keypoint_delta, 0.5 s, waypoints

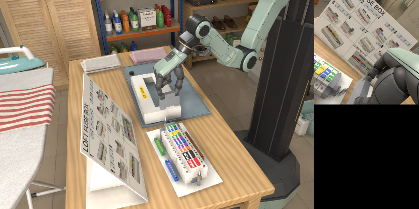R 17 560 848, 1 100 1, -94 1 -33, 22, tips 19 28 148, 20 85 150, 8 54 75, -13 52 67. Base. Camera 735, -3 59 81, 100 5 0

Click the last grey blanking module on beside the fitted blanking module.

R490570457484501493513500503t503535489i505466489m500500500r500499501 B500500500
